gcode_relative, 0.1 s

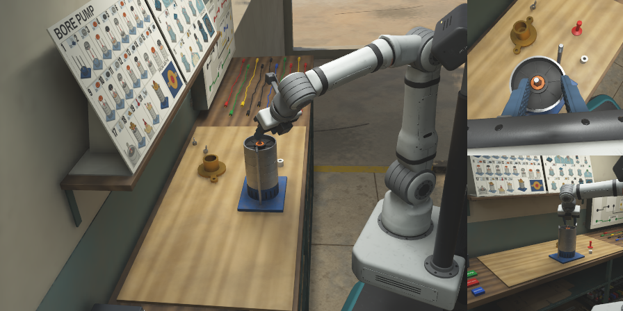R 404 235 221, 57 -31 -76, -48 -88 0, 42. Base. Camera -178 1280 871, 48 -71 -51, -86 -51 -9

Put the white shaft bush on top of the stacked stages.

G91 G1 X-3.6 Y-19.2 Z6.0 A0.0 B0.0 C0.3 S35.3
